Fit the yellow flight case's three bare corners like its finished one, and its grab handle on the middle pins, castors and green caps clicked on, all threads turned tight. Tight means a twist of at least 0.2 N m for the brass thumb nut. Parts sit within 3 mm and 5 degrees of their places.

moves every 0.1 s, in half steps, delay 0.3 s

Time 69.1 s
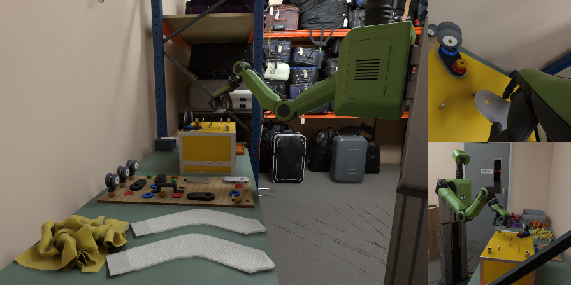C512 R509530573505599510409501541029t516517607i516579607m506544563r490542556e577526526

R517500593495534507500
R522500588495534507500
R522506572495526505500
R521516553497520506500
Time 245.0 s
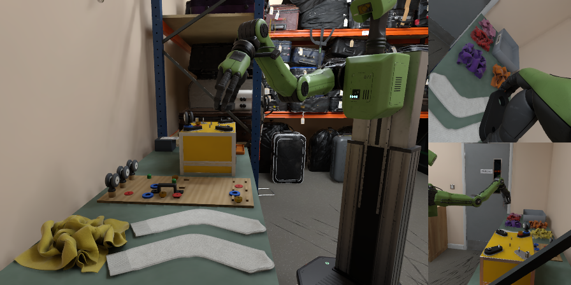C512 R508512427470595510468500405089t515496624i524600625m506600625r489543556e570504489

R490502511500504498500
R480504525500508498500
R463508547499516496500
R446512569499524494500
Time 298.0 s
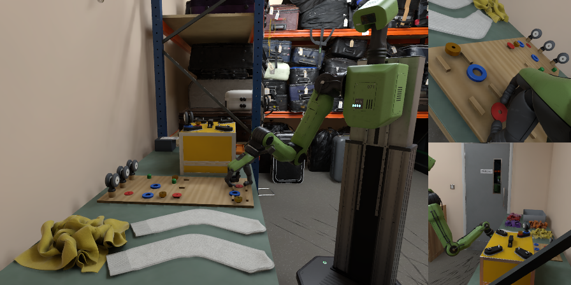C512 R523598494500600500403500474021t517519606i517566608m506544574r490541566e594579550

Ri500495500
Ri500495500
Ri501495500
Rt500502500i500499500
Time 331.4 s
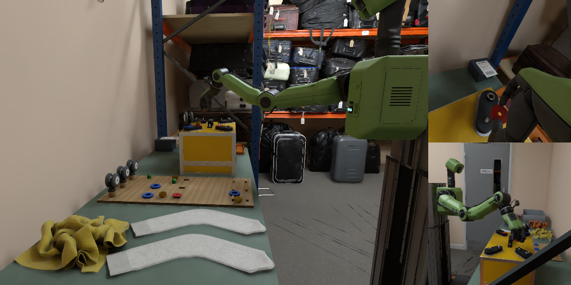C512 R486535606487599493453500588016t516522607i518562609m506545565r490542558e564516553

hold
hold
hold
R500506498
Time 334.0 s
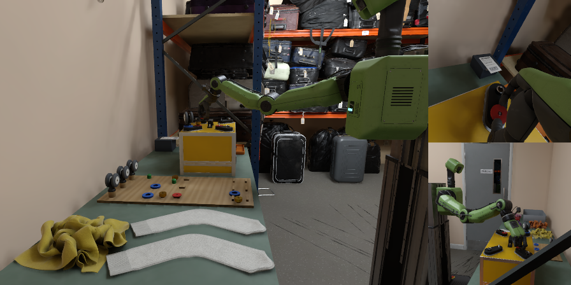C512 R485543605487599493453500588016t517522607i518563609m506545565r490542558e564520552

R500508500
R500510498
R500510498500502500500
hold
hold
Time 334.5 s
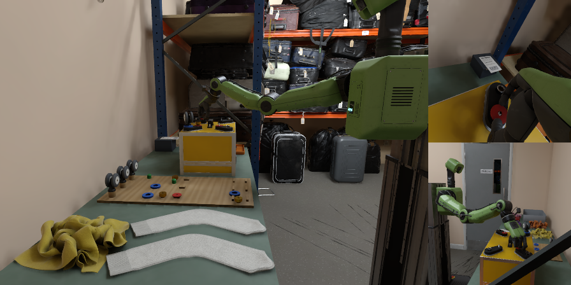C512 R485545606488599494453500588016t517522607i518563609m506545565r490542558e564520552

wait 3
Rt499501499i500497498
Rt499500500i500499500
Rt500498500i500502500
Rt500497500i500503500
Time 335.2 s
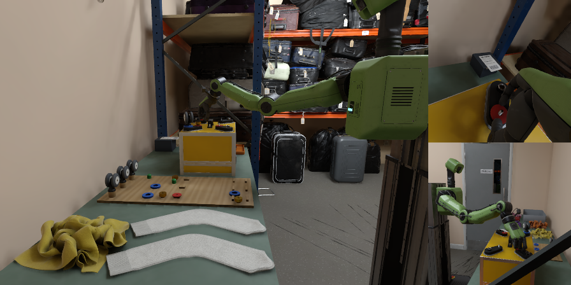C512 R485546605487599494454500589016t517522607i518563609m506545565r490542558e564521552

Rt500495500i500507500m500500501r500500501
R500500500t499494501i498512499m500499505r500499504
Rt500498500m500500506r500499505
Rt500502499m500500506r500499505
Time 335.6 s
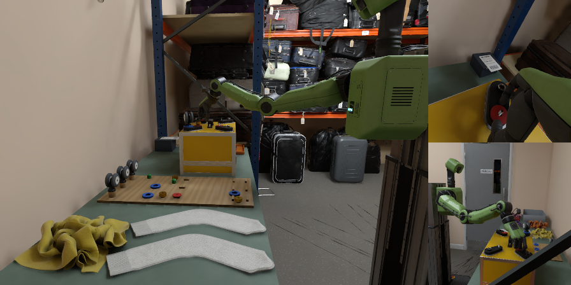C512 R485546605487599494454500589020t516520607i518565609m506545565r490542558e564521552

Rm500500504r500499504
Rm500499503r500499503
R500496500i500499500
R500492500500498500500m500500501r500500501
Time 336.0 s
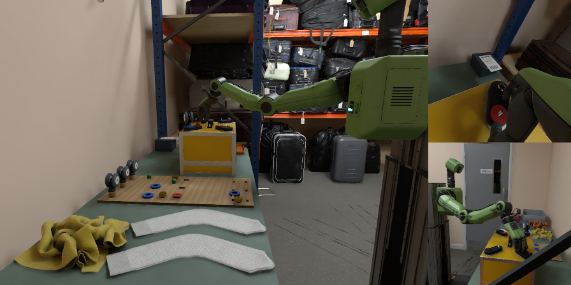C512 R485546605487599494454500589027t516518607i516576608m506544572r490541564e564521552

R500480500
R500464498500496500500
R500460498500494500500
R500468500
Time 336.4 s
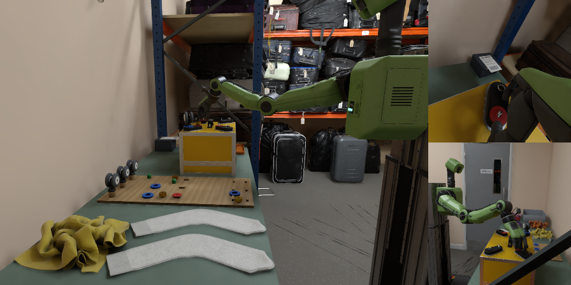C512 R485544606487599493453500588026t516519607i516575608m506543574r490540566e564520552

R500480500500498500500
R500492500
hold
hold
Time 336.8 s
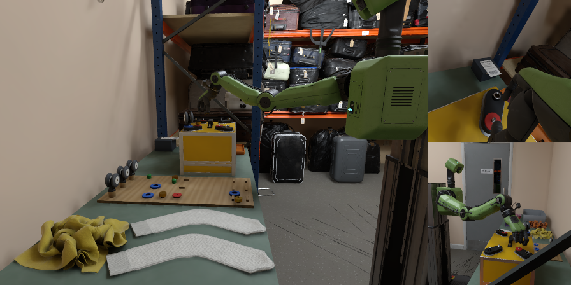C512 R485537605488599493451500587026t516519607i516575608m506544574r490540566e563516553

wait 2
R500484500t500499500i500501500
R500466500500498502500
R500438500499498504500t500499500
R501418496499496506500
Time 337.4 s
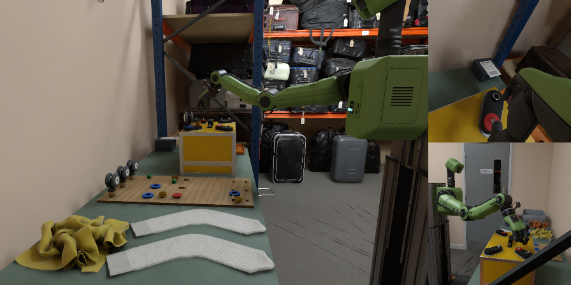C512 R485536605488599493451500587026t516519607i516575608m506544574r490540566e563516553

R494418485499492506500
R484434469499486504500
R468464443502480500500
R457492421505476497500
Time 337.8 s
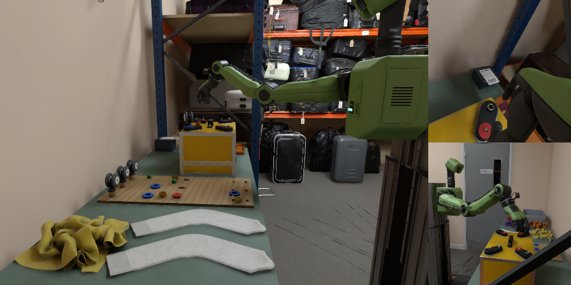C512 R485522605484598492448499586027t516518607i516576608m506544574r490540566e562509553

R451508408505474495500
R453510402505472495500
R458512401505472495500
R460512399505472495500
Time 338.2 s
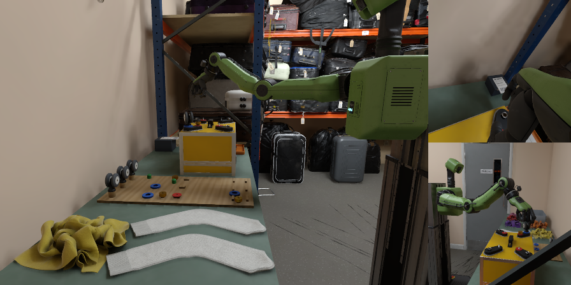C512 R478516592486599491436497576027t516518607i516576608m506544574r490540566e558504548

R462512398505472495500
R466510396505472497500
R471510395505472497500
R475510395503472496500
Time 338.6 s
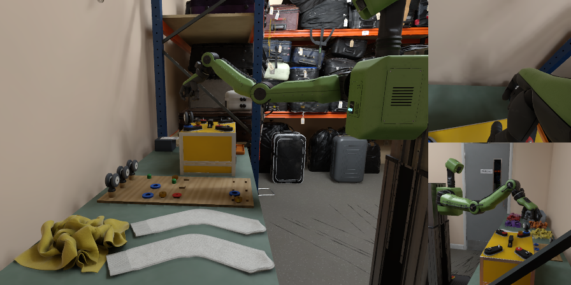C512 R469519570492599493421498561027t516518607i516576608m506544574r490540566e553508538

R477512394503472496500
R481510392505472497500
R485510391505472497500
R489508391503472496500
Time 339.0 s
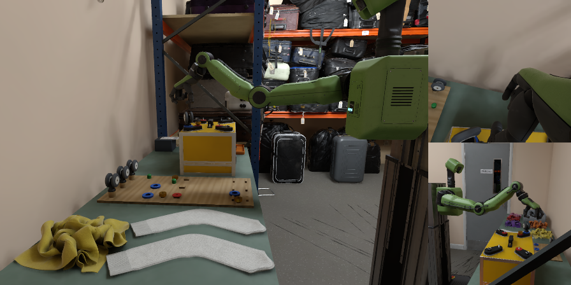C512 R463521548496600495410498543027t516518607i516576608m506544574r490540566e549511527

R494510390502472498500
R496508390502472498500
R500508391502470498500
R506506390502470498500
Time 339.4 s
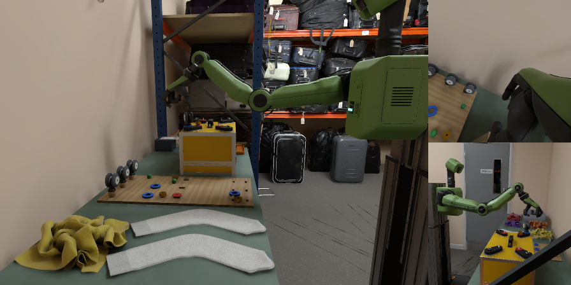C512 R460524522499600498402500520027t516518607i516576608m506544574r490540566e546515513

R510506390502470500500
R514504391502472500500
R518502391502472500500
R519504394502472500500
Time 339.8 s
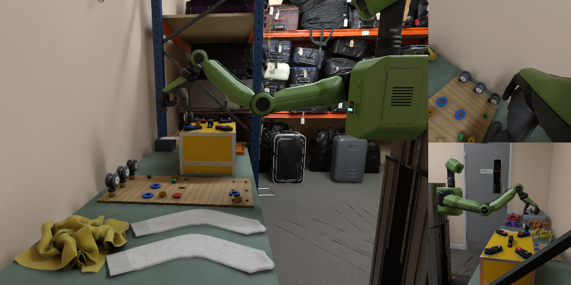C512 R461525501500600500400500501027t516518607i516576608m506544574r490540566e545517504

R520514406500474500500
R519530422500478500500
R513558451498486500500
R507586479498492500500
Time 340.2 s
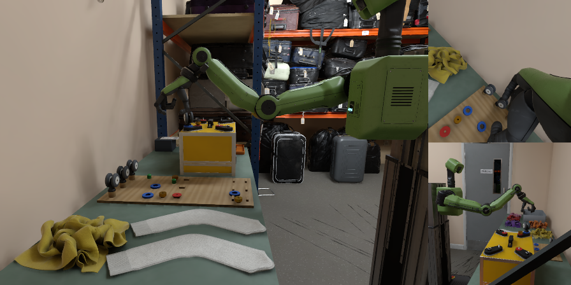C512 R464526478500600502402500479027t516518607i516576608m506544574r490540566e546520492

R503602494
R500606498498498500500
R500606498498500500500
R500606498
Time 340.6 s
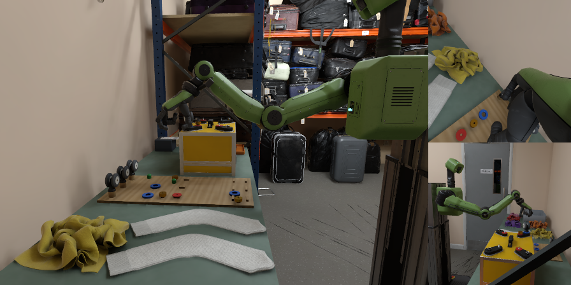C512 R467541470500600501405500469027t516518607i516576608m506544574r490540566e550529486

R500606500
R500604500
R500592500
R502576500
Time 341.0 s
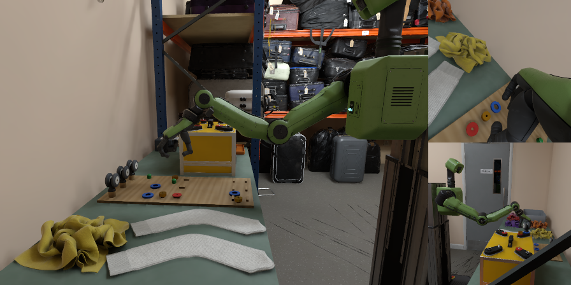C512 R467564469500600500405500469027t516518607i516576608m506544574r490540566e555541485

R502548502
R500526502
hold
R500502500
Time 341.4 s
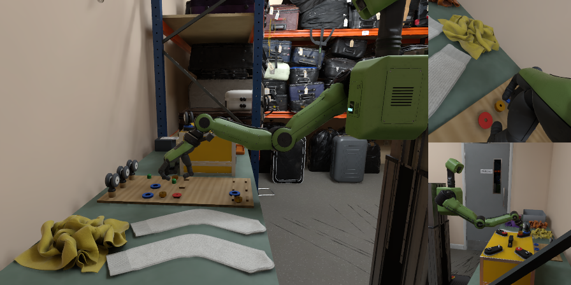C512 R467583469500600500405500469027t516518607i516576608m506544574r490540566e560549486

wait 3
R500508500
R498520500
R498534500500502500500
R498542500
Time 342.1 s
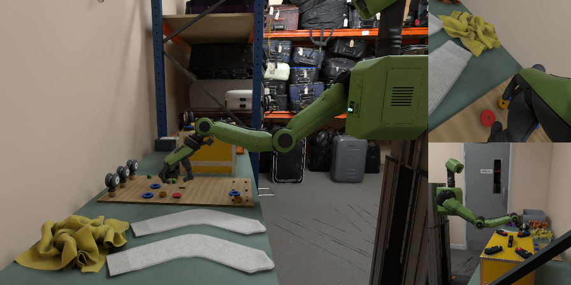C512 R467584469500600500405500469027t516518607i516576608m506544574r490540566e560549486

R498540498
R498532498500502500500
R498520500
R500510500
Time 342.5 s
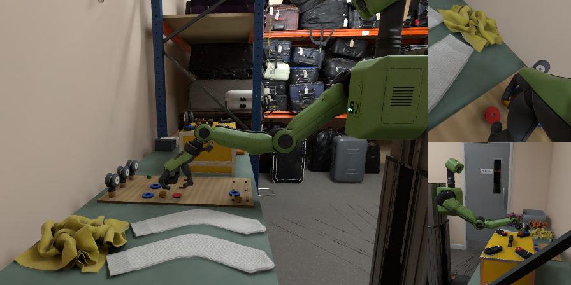C512 R466591469500600500405500470027t516518607i516576608m506544574r490540566e561550486

R500504500
Ri500500499
R500500500
hold
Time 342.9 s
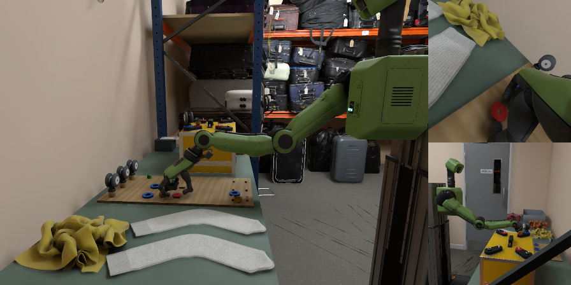C512 R466596469500600500404500471027t516518607i516576608m506544574r490540566e561550486

hold
Rt500504500i500496501
Rt501505500
Ri501495500
Ri501495500
Rt500501500i501495500
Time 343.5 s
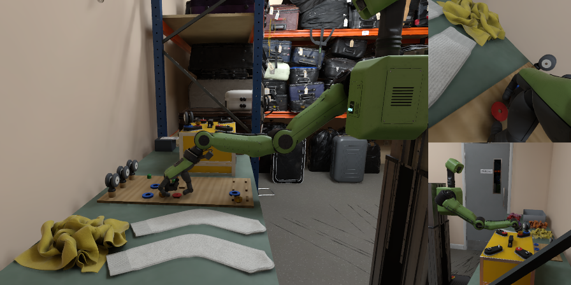C512 R466596469500600500404500471026t516518607i516575607m506544574r490540566e561550487

Rt500501500i500495500
Rt500503500i500495500
Rt500504500i500495500
Rt500501500i500499500
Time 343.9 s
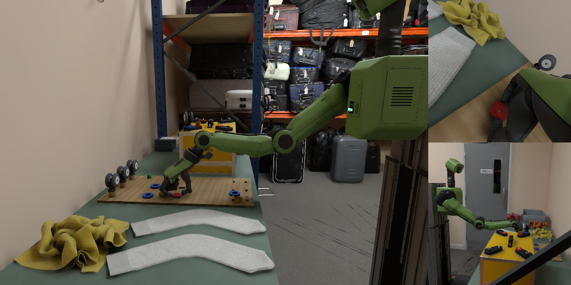C512 R466596469500600500404500471018t517523607i517568608m506544574r490540566e561550487

Rt500502499i500497499m500500499r500500499
Rt500503498i501496497m500500497r500500497
R500496500m500500497
R500488500i501496498m500500497r500500497
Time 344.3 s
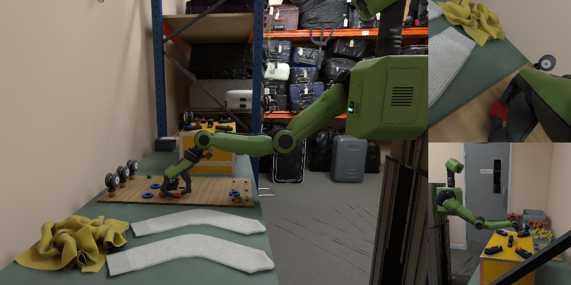C512 R466596469500600500404500471015t517524607i517565608m506544574r490540566e561550487

R498466500m500500497r500500497
R498448500500498500500m500500497
R498450500m500500497r500500497
R500464502
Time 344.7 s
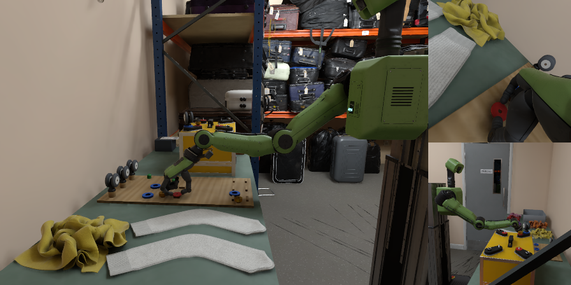C512 R466595469500600500404500471014t517525607i518566608m506544571r490540563e561550486

R500482502m500500497r500501498
R500494500
hold
Rm500501499r500501499
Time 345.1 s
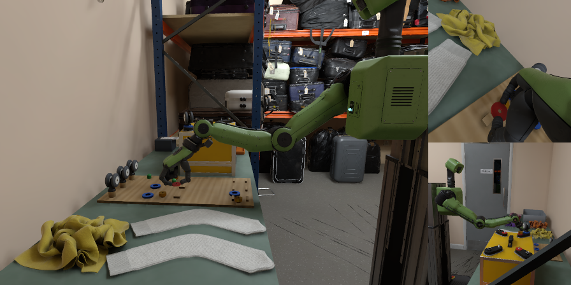C512 R466585469500600500405500470014t517525607i518566608m506544567r490540559e560548486

hold
hold
R500486500
R500468500
R498440500
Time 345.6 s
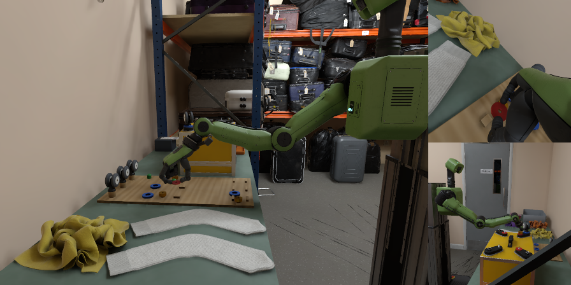C512 R466584469500600500405500470015t517525607i518566608m506545564r490542557e560548486

R500416500
R500400500
R500394500
R500394500
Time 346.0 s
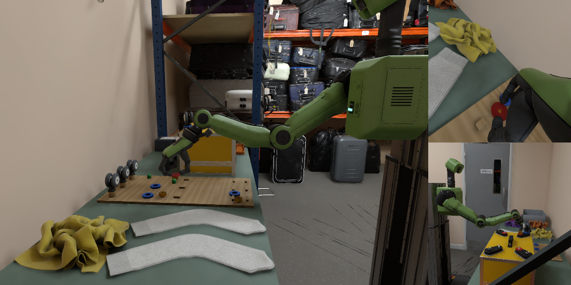C512 R466572469500600500405500470015t517525607i518566608m506545564r490542557e557545486

R500394498
R500394498502500500500
R500394498
R500394498502502500500
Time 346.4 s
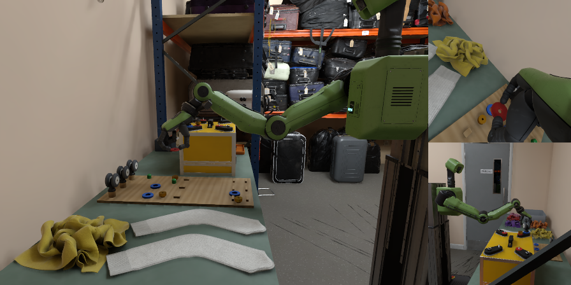C512 R466549469500600500405500470015t517525607i518566608m506545564r490542557e552534485

R500396500502502500500
R499402508502504500500
R499416520502508500500
R497446548500514500500
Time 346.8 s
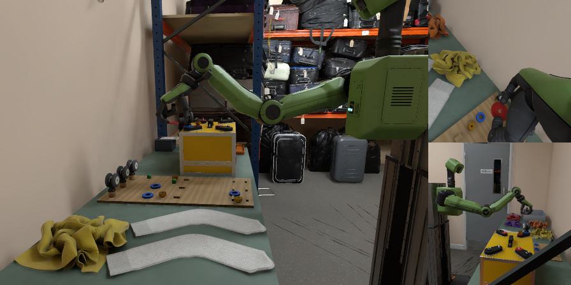C512 R466529469500600501404500471015t517525607i518566608m506545564r490542557e548524485

R493476576498522498500
R494498596497526495500
R497508605496528497500
R501510607496528497500
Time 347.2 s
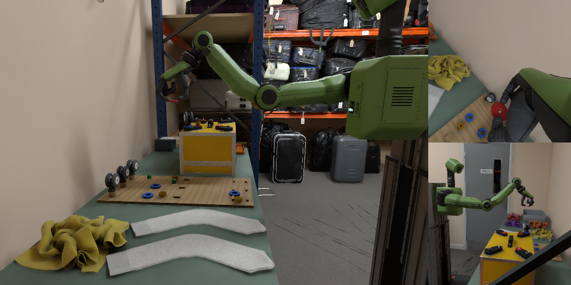C512 R465514476500600502402500479015t517525607i518566608m506545564r490542557e545511488

R505510608496528497500
R509508606498528498500
R511508607498530500500
R515506607498530500500
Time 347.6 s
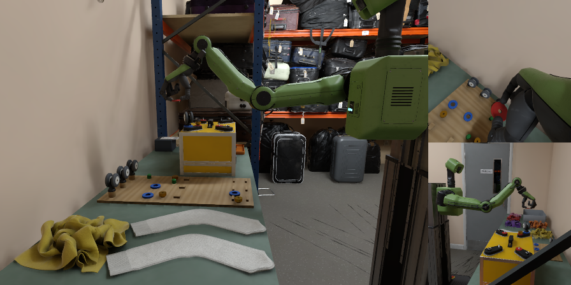C512 R465515499502600499400502500015t517525607i518566608m506545564r490542557e544512500

R521506606498530498500
R525504607498530498500
R527504605500530500500
R531504606500530500500
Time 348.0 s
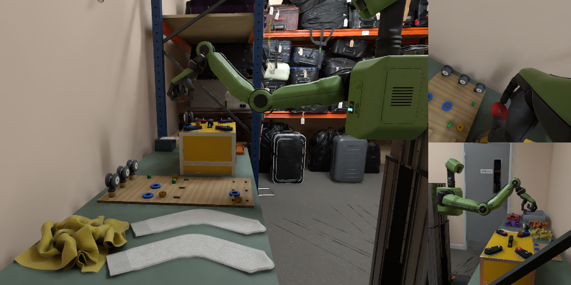C512 R468517522503600496403503522015t517525607i518566608m506545564r490542557e545514512

R536502602500530500500
R540500601500530500500
R544498599500528500500
R547498598502528500500
